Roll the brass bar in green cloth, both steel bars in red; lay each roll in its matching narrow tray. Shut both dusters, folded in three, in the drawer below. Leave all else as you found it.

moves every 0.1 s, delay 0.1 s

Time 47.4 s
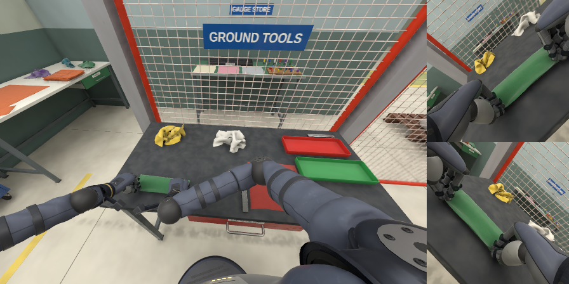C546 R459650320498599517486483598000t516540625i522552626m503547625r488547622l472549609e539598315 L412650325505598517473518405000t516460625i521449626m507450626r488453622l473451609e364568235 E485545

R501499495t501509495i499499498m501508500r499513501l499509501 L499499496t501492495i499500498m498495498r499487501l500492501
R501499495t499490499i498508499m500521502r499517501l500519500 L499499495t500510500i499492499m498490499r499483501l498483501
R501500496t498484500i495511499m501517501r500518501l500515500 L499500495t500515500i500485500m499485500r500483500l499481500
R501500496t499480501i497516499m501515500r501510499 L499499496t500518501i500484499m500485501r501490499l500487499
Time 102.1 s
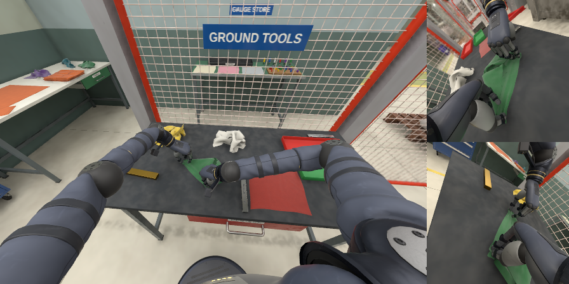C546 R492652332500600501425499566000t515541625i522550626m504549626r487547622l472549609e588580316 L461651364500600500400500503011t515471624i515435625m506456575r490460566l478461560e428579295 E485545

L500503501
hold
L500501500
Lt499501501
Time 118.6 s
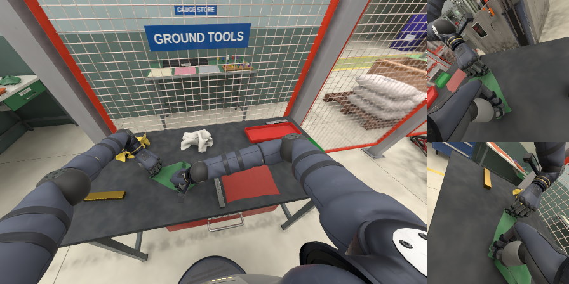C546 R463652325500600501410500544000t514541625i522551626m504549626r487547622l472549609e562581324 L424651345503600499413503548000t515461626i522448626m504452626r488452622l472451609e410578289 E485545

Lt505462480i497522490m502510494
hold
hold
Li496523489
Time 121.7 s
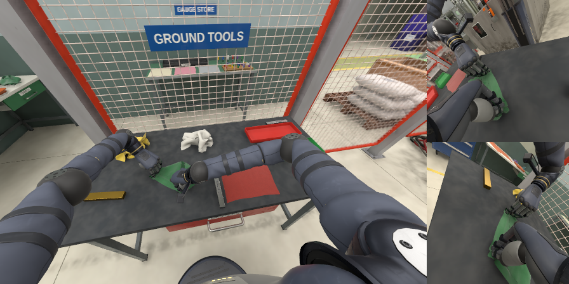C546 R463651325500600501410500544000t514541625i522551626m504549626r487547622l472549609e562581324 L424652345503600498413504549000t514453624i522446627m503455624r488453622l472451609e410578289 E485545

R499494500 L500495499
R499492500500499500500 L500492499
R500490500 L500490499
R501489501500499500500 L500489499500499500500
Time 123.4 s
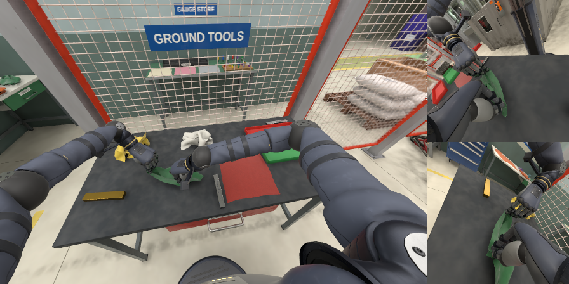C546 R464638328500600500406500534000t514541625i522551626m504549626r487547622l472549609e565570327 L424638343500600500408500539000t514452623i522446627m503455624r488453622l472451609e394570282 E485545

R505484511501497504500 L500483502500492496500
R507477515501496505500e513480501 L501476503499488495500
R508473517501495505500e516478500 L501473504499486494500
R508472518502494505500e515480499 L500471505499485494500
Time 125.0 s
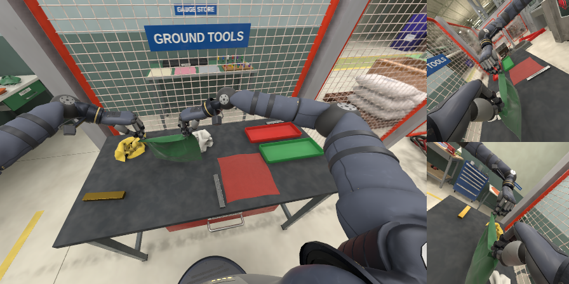C546 R471594359470595503405470508000t514541624i522550626m504549626r487547622l472549609e580555325 L425594353528595510409530470000t514451623i522446627m503455624r488453622l472451609e377558267 E485545

R500484513500497503500 L499483506501493497500
R500491507 L499491503
R499497502
hold
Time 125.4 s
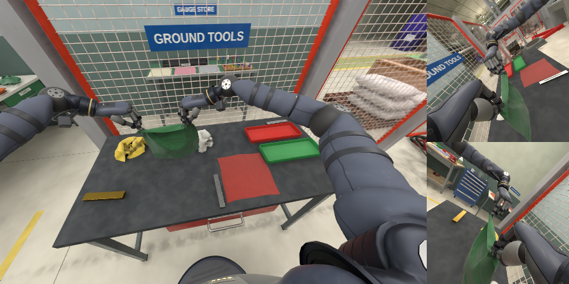C546 R470586365466594501406466504000t514541624i522550626m504549626r487547622l472549609e577556326 L425586356531594515415534461000t514451623i522446627m503455624r488453622l472451609e376556265 E485545

hold
hold
hold
L501500500
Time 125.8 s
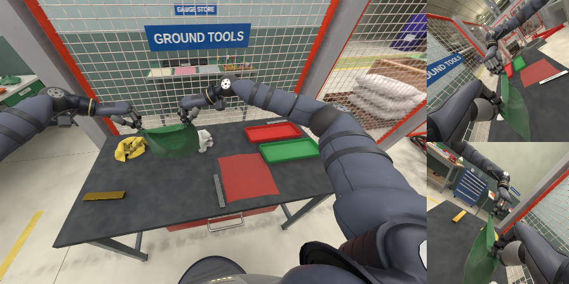C546 R470586365466594501406466504000t514541624i522550626m504549626r487547622l472549609e577556326 L425586356531594515415534461000t514451623i522446627m503455624r488453622l472451609e376556266 E485545

hold
L501500499500499500500
hold
hold
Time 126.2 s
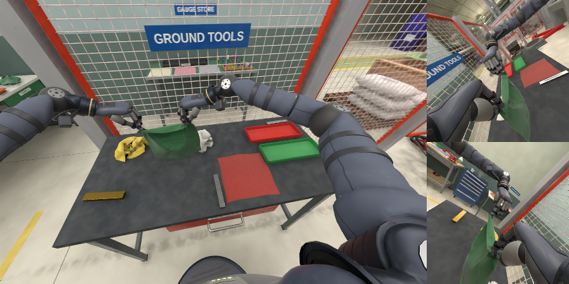C546 R470586365466594502406466504000t514541624i522550626m504549626r487547622l472549609e577556326 L425586356531594515415534461000t514451623i522446627m503455624r488453622l472451609e375556265 E485545

hold
hold
hold
L500500500
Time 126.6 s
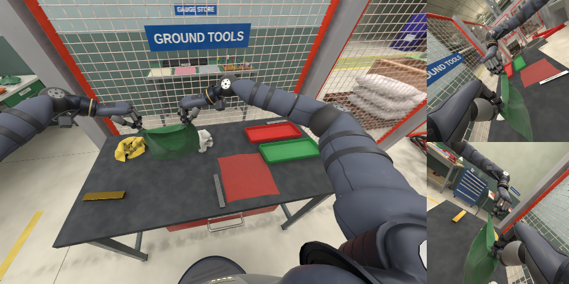C546 R470586365466594502406466504000t514541624i522550626m504549626r487547622l472549609e577556326 L425586356531594515415534460000t514451623i522446627m503455624r488453622l472451609e375556265 E485545

Le500497501
hold
hold
hold
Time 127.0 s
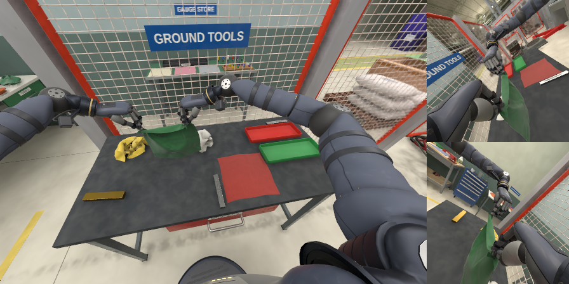C546 R470586365466594502406466504000t514541624i522550626m504549626r487547622l472549609e577556326 L425586356531594515415534460000t514451623i522446627m503455624r488453622l472451609e375555265 E485545

hold
hold
R499501508500498500500 L498501507500502500500
R498502515500497500500 L496502515500504500500
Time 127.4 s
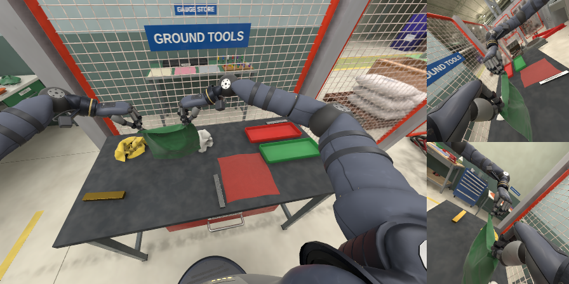C546 R470586365466594502406466504000t514541624i522550626m504549626r487547622l472549609e577556326 L425586356531594515415534460000t514451623i522446627m503455624r488453622l472451609e375555265 E485545

R498505516500496500500e486501504 L497504517500504500500
R498507513500495500500e487502503 L498507513500504500500
R500511504 L499512503500503500500
R501517494 L501517494
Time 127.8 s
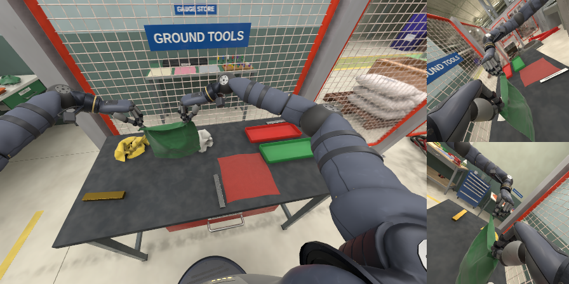C546 R469589371465594499406465498000t514541624i522550626m504549626r487547622l472549609e571559327 L424589362532594513413535466000t514451623i522446627m503455624r488453622l472451609e382557273 E485545

R502521489 L502521489
R502524487 L502523486e491509489
R503524485500500499500 L503525485500500501500e490508486
R504524483500500498500 L503524484500500502500e490507486
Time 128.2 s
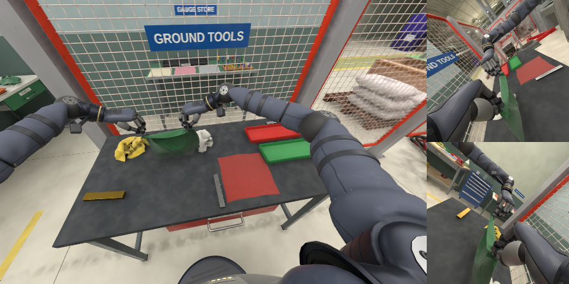C546 R470599367466594499406466498000t514541624i522550626m504549626r487547622l472549609e575564326 L425599358532594513412534466000t514451623i522446627m503455624r488453622l472451609e378562268 E485545

R504523480500500498500 L504523480499500502500
R504523478500500498500 L505522478
R504523476 L505523476499500501500
R505523475500500498500 L505523475499500502500
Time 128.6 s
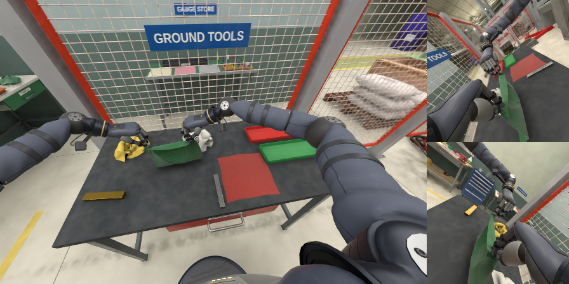C546 R472608359468595500405468498000t514542624i522550626m504549626r487547622l472549609e578566324 L426608350530595512411532466000t514451623i522446627m503455624r488453622l472451609e375564263 E485545

R505523474e510501496 L505523474
R505523474500500498500 L505524474499500501500
R505522474 L505523474499500502500e492502483
R505522475500499498500 L505522475
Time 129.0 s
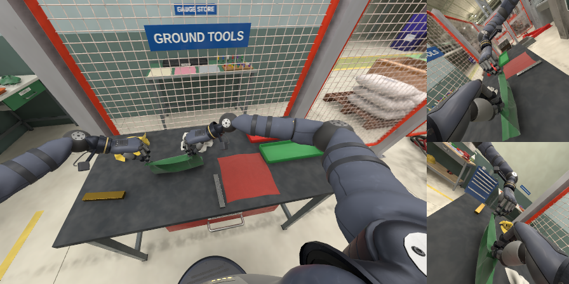C546 R474618348471596500404471498000t514542624i522550626m504549626r487547622l472549609e583567322 L428618339527596511411529466000t514451623i522446627m503455624r488453622l472451609e370567254 E485545

R504523475500499497500 L506522475499501503500
R504523475500500496500 L506523475498501504500
R505523475500500496500 L506522475498500504500
R505522474500500496500 L505523474499500504500
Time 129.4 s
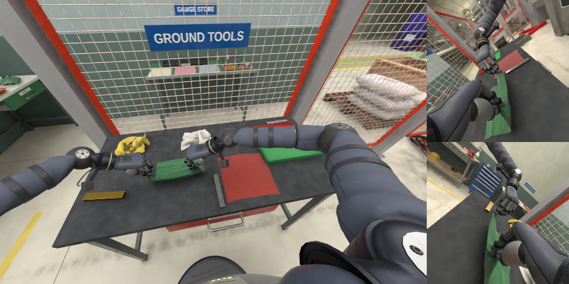C546 R476629337475597500403475497000t514542624i522550626m504549627r487547622l472549609e586568321 L431628327523597509409525466000t514451623i522446627m503455624r488453622l472451609e368568247 E485545

R505522474500500495500e498499501 L505522474499500504500
R504521475500500495500e498501501 L506521475498500504500
R503519476500500496500 L506519476498500504500
R504518476500500496500 L505518477498500504500e497497493
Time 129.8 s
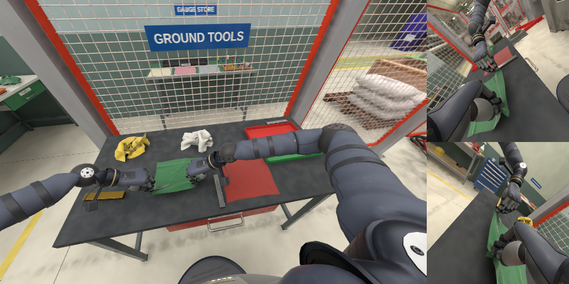C546 R478639325482598500402482497000t514542624i522550626m504549627r487547622l472549609e585569321 L433639316517598507408518465000t514451623i522446627m503455624r488453622l472451609e366569242 E485545

R504516478500500495500 L505516479498500504500
R503514480500500495500 L505514480499500505500
R503513481500500495500 L505512481498500505500
R502511483500500494500 L504510483498500505500
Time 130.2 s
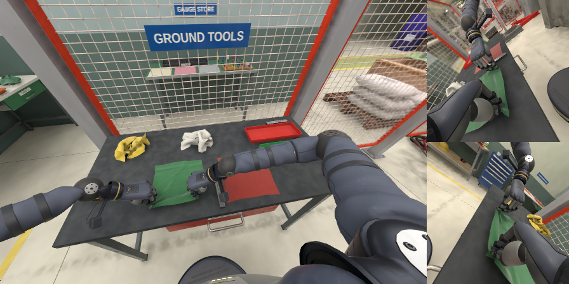C546 R480646315489599500401489498000t514542624i522550626m504550627r487547622l472549609e585575320 L435646306510599504407511465000t514451623i522446627m503455624r488453622l472451609e365568239 E485545

R502508485500500494500 L503509486498500505500
R502506488500500495500 L503507488498500504500
R501504491500500496500 L503503491498500504500
R501502494500500497500 L501501495499500503500
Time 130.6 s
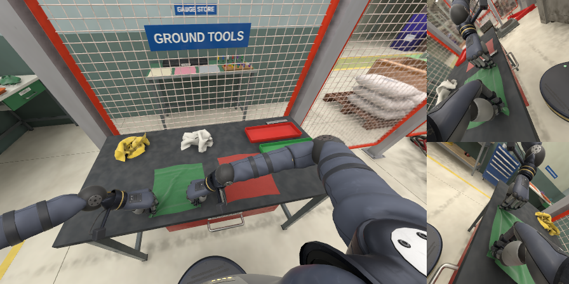C546 R482650309497600500400497498000t514542624i522550626m504550627r487547622l472549609e583578319 L437650299503600501407503464000t514451623i522446627m503455624r488453622l472451609e365568239 E485545

L501501498
hold
hold
hold
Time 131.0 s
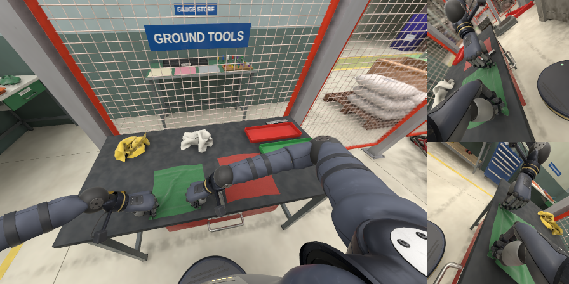C546 R482650307500600500400500498000t514542624i522550626m504550627r487547622l472549609e582579319 L437650298501600500407501464000t514451623i522446627m503455624r488453622l472451609e365568240 E485545

R500501500t505530484i497483492m501490494r500502500l499502500 L500501500t505476486i497521491m502505497r500498500l500498501
R501502500500500501500t502512494i499497498m500503498r499511501l498508501 L499502499501500499500t503496496i499507496m501493500r499491501l498490502
R501502499500500502500t501489500i499513501m500515499r499520500l499519501 Lt502518501i499489499m500478502r499479500l499480501
R502502499t500481501i499518500m499519499r500520500l500521500 L499501499500500499500t501527502i498483499m499476501r499477500l500478500
R502501500500500501500t501478501i498518500m500517499l501514499 L499501499500500498500t501532503i498482498r501484499l502485499
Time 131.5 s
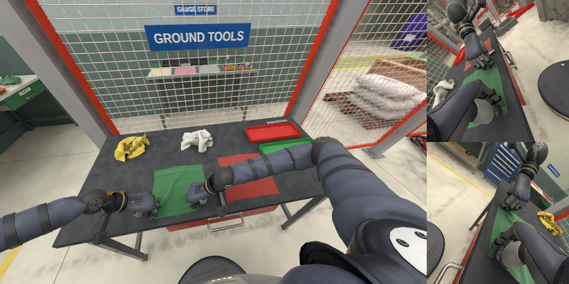C546 R482651307498600500400498498002t515540623i522556626m504558625r486561622l471561610e583580319 L437651298502600501407502464000t515456622i522441626m503444625r487440622l471437610e365568239 E485545

Rt500486501i499512499m500509500r501507499l501507499 Lt500518501i499489499m501489500r501492499l501493499
R502501500500500501500t500493500i499505499l501503500 L498500499t500506500i500496500l501497499
R503501500t500497500i500500499 L497500499m501498500
R505501500 L496500498
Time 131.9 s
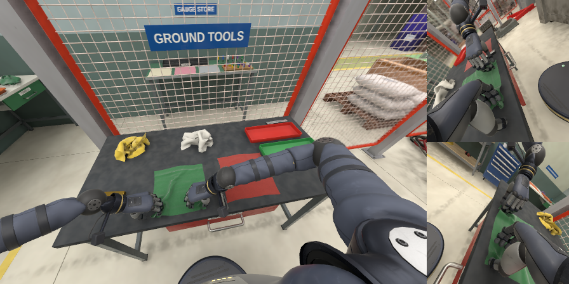C546 R483651307496600500400496498033t515523624i521571625m504571625r487571621l472572609e584580318 L436651297503600501407503464038t515480624i521427625m504428625r488428621l472426609e365568238 E485545

R506501500i500499500 L496500498t500499500i500501500
R506501500 L495500498
R506500500t500502500m500499500r500495500l500495500 L495500499
Rt500507499i500498500m500498499 L497500499
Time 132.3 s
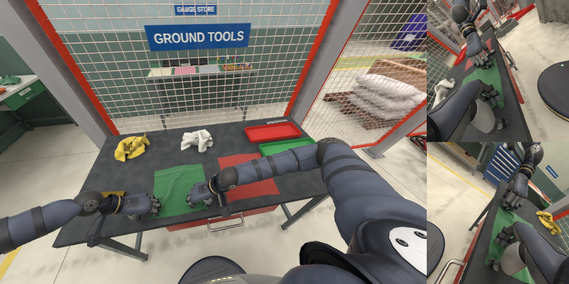C546 R485651307497600500400497498033t515522624i521570625m504571625r487571621l472573609e586579318 L434651297503600501407503464036t516479624i521427625m504428625r488427621l472425609e364568236 E485545

Rt501512498i500496499m500497499
Rt501510498m500497499r500498500l500498500
Rt500504500i500498500m500498500r500498500l500498500
R500500500t499491502i500503501m500502501r500505500l500505500
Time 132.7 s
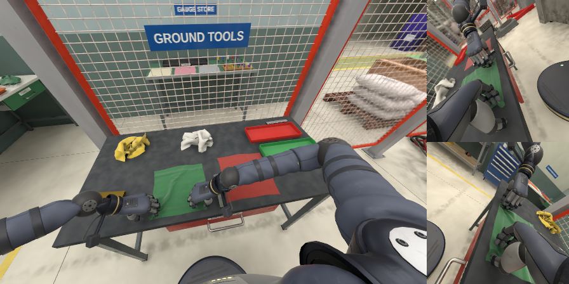C546 R486651307497600500400497498019t516533622i521567624m504568624r488566621l472568610e587579317 L433651296503600501407503464036t516479624i521428625m504428625r488427621l472425609e364568235 E485545

R500499500 L500499500t499504500i500496500m500495500r500495500l500495500
R500496500 L500495500t499505500i500495500
R500491500500501500500t500495500 L500491500501499500500e498493498
R501487500500502500500t500499500 L499487500501498500500
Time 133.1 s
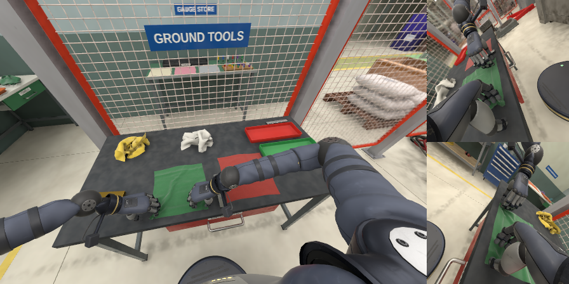C546 R486650307496600500400496498031t515524624i521570625m504570625r487571621l472573610e587579317 L433650296503600501407503464044t515482624i521424626m504424625r488423621l472421609e364567235 E485545

R501486500500503500500 L498486500500497500500t500501500
R501487500500506500500 L497487500499494500500
R502488501500509499500 L494489501499491500500
R506489503500513499500 L487491503500487500500
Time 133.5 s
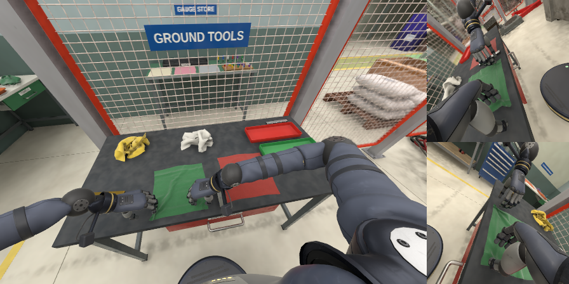C546 R486643308497600500400497507032t515523624i521570625m504570625r487571621l472573609e589578316 L432643297503600501411503455046t515484624i521423625m504423625r488423621l472421609e363563231 E485545

R509489506500516499500 L478492505500484501500
R511490507500516499500e510501493 L471492507499484501500
R512491508500516499500e510499494 L466492509499484501500
R513492509500517499500e510499494 L463494510499483501500
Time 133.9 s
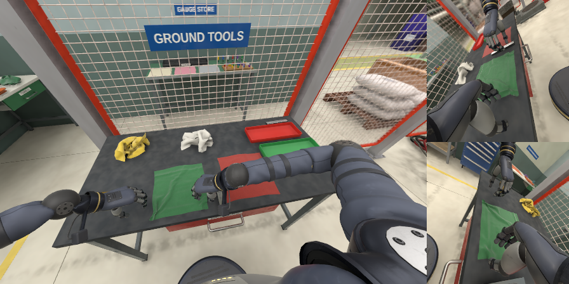C546 R491639311498600501405498532032t515523624i521570625m504570625r487571621l472573609e594579313 L419640300501600501424502435046t515484624i521423625m504423625r488423621l472421609e361560224 E485545

R513493509500517499500e510502493 L463495511499483501500
R512493508500516499500e507502494 L465496511500484501500
R511494508500516499500 L468498511500484501500
R510495507500515499500 L471500510500483501500
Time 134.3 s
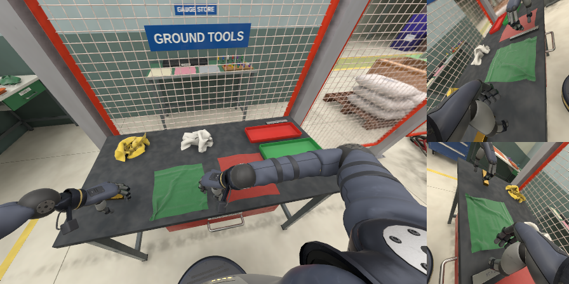C546 R497636315500600500417499555032t515523624i521570625m504570625r487571621l472573609e598579311 L403639305500600500444501417046t515484624i521423625m504423625r488423621l472421609e361558219 E485545

R509495506500514500500 L473500510500483500500
R508495505500514500500 L474501510500483500500
R508496505500514500500 L475502510500484501500
R508496505500514500500 L476503511500484501500
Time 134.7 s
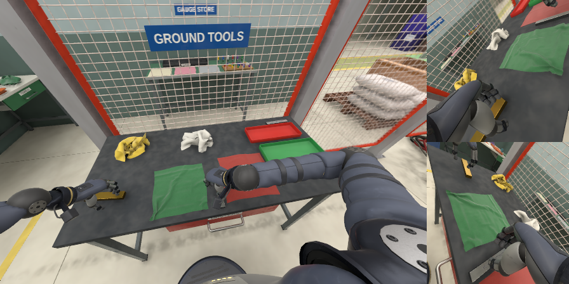C546 R500634317500600500429499570032t515523624i521570625m504570625r487571621l472573609e598580309 L393639308500600500464500407046t515484624i521423625m504423625r488423621l472421609e361558217 E485545

R507496505500515499500 L477503512500483500500
R506497505500515499500 L477504512500483500500
R506498505500514500500e496502503 L478506511500484500500
R505499503500511500500 L482506509500487500500
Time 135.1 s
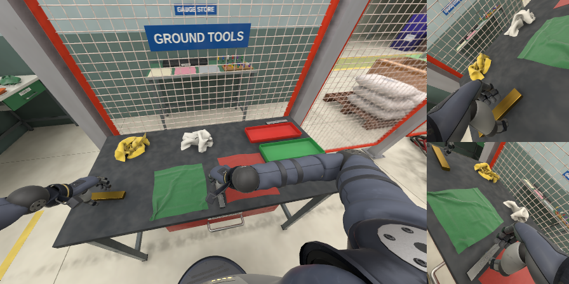C546 R503633319500600500447500585032t515523624i521570625m504570625r487571621l472573609e597583309 L383641314500600500489500401046t515484624i521423625m504423625r488423621l472421609e361559219 E485545

R504499502500508500500 L487504507500490501500
R502499501500504500500 L493502504500494501500
hold
hold
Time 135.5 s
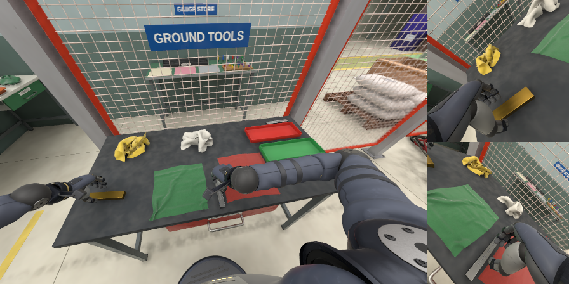C546 R504632320500600500455500590032t515523624i521570625m504570625r487571621l472573609e597583310 L378642316500600500502500400046t515484624i521423625m504423625r488423621l472421609e361560221 E485545

hold
L499504501500499500500
L498508502500498500500e500499505
L498511503501497500500
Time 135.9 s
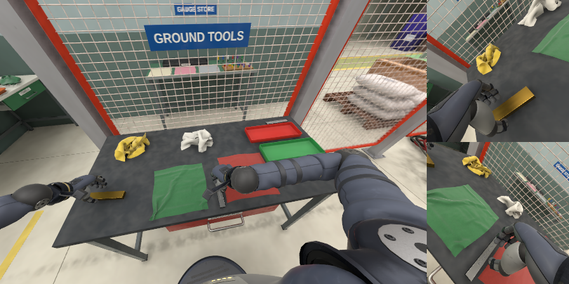C546 R504632320500600500455500589032t515523624i521570625m504570625r487571621l472573609e596583310 L378643316500600500503500400046t515484624i521423625m504423625r488423621l472421609e361560222 E485545

L498511503501496500500
L500511501500497500500
L500509501
L499507500
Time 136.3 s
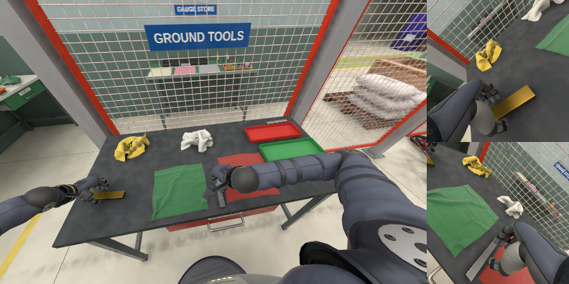C546 R504632320500600500455500589032t515523624i521570625m504570625r487571621l472573609e596583310 L377649317500600500507500400046t515484624i521423625m504423625r488423621l472421609e362562225 E485545

L500506500
L500505500
L500503500
hold
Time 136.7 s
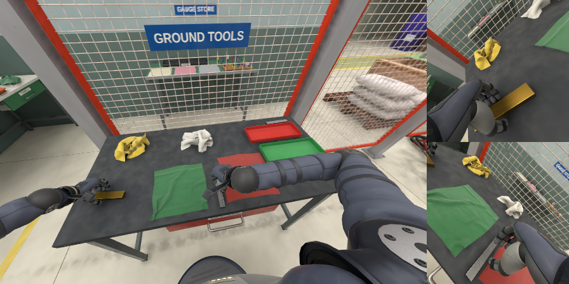C546 R504632320500600500455500589032t515523624i521570625m504570625r487571621l472573609e596583310 L377651317500600500507500400046t515484624i521423625m504423625r488423621l472421609e362563225 E485545

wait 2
Lt500495500i500505500m500505500r500504500l500506500
hold
Lt500495500i500505500m500505500r500504500l500506500
Lt500496500i500505500m500505500r500504500l500505500
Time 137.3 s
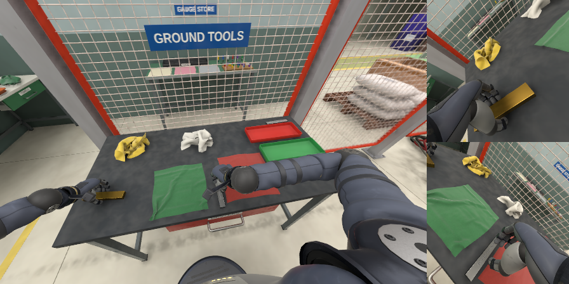C546 R504632320500600500455500589032t515523624i521570625m504570625r487571621l472573609e596583310 L377651317500600500507500400037t515479624i521427625m504427625r488426621l472426609e362563225 E485545

Lt500496500i500505500m500505500r500504500l500505500
Li500505500m500505500r500504500l500505500
Lt500496500i500503500m500501500r500504500l500505500
Lt500496500i500500499m500499500r500504500l500505500
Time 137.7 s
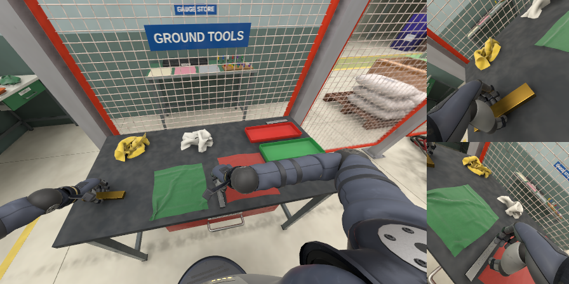C546 R504632320500600500455500589032t515523624i521570625m504570625r487571621l472573609e596583310 L377651317500600501507501400030t515476624i521431626m504431626r488431621l472432609e362563225 E485545

Lt501494499i500504499m500503499r500507500
Lt502482495i499512497m500507498r500502500
Lt503470489i499519495m500510497r500504499
Lt503466487i499519494m500510497r501506498
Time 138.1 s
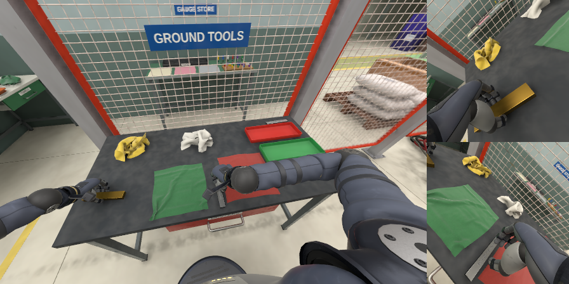C546 R504632320500600500455500589032t515523624i521570625m504570625r487571621l472573609e596583310 L377651317500600500507500400026t515474624i521433625m504432625r487432622l472436609e362563225 E485545

Li500520494m501511497l500501500
hold
Lm501511496
Lt503467486
hold
R501500500 L501498500
R502499500 L501493500
R503498500 L503488500
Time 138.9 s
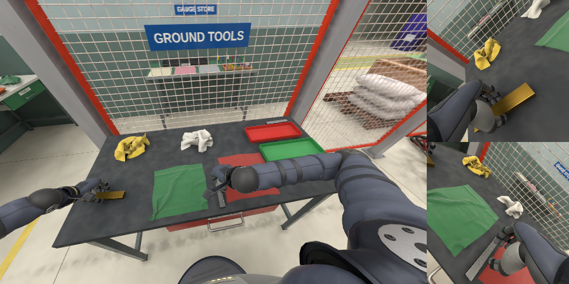C546 R505632320500600500455500589032t515523624i521570625m504570625r487571621l472573609e597583309 L377651317500600500507500400026t516474624i522433626m504433626r488432622l472437609e362563225 E485545

R504498500 L504483501
R505499500 L510483501
R506499501 L518485501500499500500
R506499501 L529488502500498500500
